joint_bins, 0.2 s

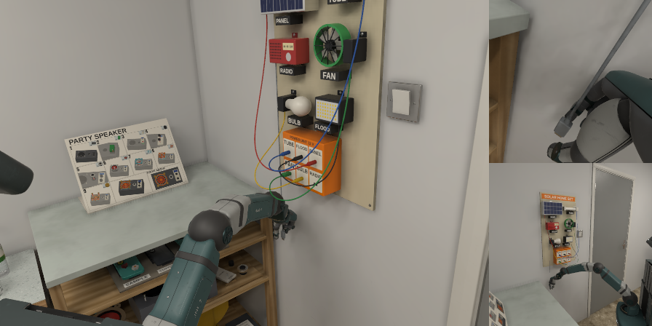R joints 10 45 66 28 29, 800 -100 716, 17 27 -95, 84 -54 0, 20, tips 15 22 125, 15 71 125, 6 43 74. Torso joints 309. Base. Camera -366 -377 1454, 88 30 -36, 30 -95 -7

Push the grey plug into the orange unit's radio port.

128 129 126 129 128 54 128 128 128 128 128 128 128 128 128 128 128 128 128
